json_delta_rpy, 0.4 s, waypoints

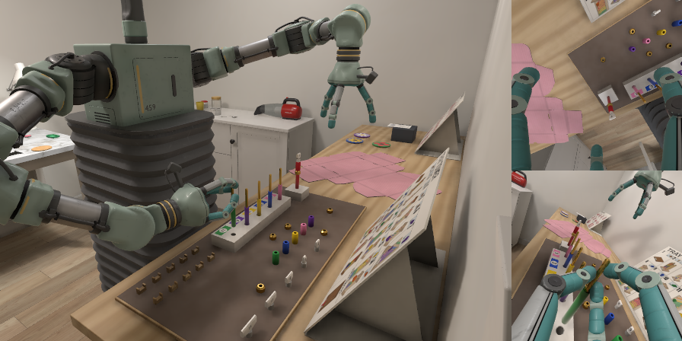R 414 -88 960, 24 97 1, 97 -24 1, 13, tips 0 -9 148, 15 9 147, -15 9 147. L 564 234 1096, 0 0 -100, 0 -100 0, 142, tips 0 82 147, 71 -41 147, -71 -41 147. Base. Camera 846 -640 1274, -51 78 -35, 84 54 0

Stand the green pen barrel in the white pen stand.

{"right": {"position": {"x": -2.3, "y": -3.9, "z": -16.0}, "rotation": {"roll": -0.1, "pitch": 0.0, "yaw": -0.1}, "grip": 0.00, "thumb": {"thumb_x": 0.0, "thumb_y": 9.3, "thumb_z": -4.4}, "index": {"index_x": -1.6, "index_y": -7.5, "index_z": -2.0}, "middle": {"middle_x": 2.0, "middle_y": -7.7, "middle_z": -2.2}}, "left": {"position": {"x": -0.2, "y": -0.2, "z": 0.2}, "rotation": {"roll": 0.0, "pitch": -0.1, "yaw": 0.0}}, "base": {"forward": -0.3, "left": -0.5, "turn_left": 0.0}}
